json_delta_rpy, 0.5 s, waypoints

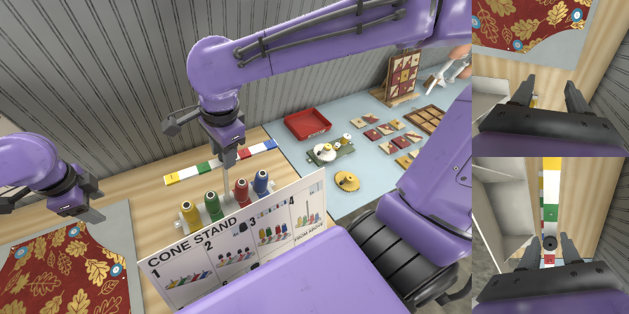R 368 -116 277, 0 0 -100, 98 18 0, 40. L 430 208 172, 0 0 -100, 100 0 0, 59. Base. Head -25 54. Camera 116 -30 635, 53 -25 -81, -42 -91 0

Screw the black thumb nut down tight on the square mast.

{"right": {"position": {"x": 0.2, "y": 0.1, "z": -0.1}, "rotation": {"roll": 0.1, "pitch": 0.1, "yaw": 62.9}}, "left": {"position": {"x": 0.2, "y": -0.3, "z": -0.2}}}
